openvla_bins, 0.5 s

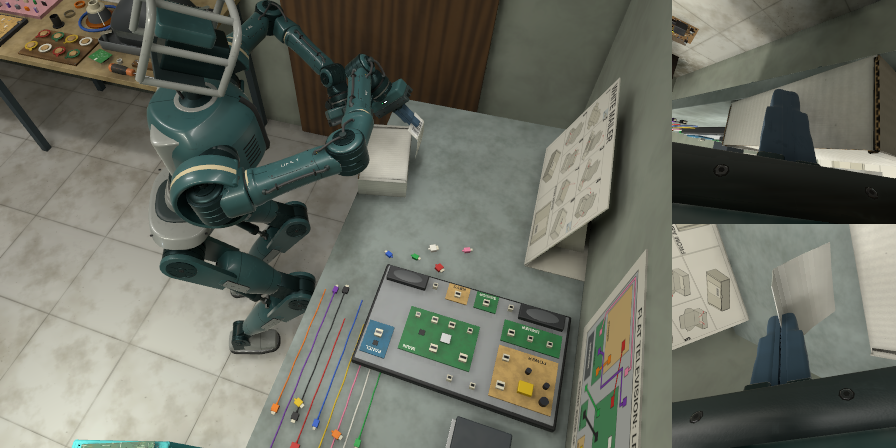R 211 -274 1385, 72 56 41, -62 26 74, 0. L 61 -240 1536, 33 92 23, 92 -37 15, 0. Base. Camera 1876, -7 -58 -81

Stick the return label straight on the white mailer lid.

129 124 121 128 128 128 0 159 135 120 128 128 128 0 128 128 128
